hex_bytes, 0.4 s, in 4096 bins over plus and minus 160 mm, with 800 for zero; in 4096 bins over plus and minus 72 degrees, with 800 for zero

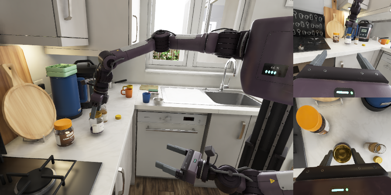R -249 359 713, -26 96 0, 4 1 100, 60. L 85 393 461, -88 0 47, 47 0 88, 98. Camera 477, 2 34 94, 100 -4 0

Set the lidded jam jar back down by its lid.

9349158F77E97FD8253AC8008008008008008001C0
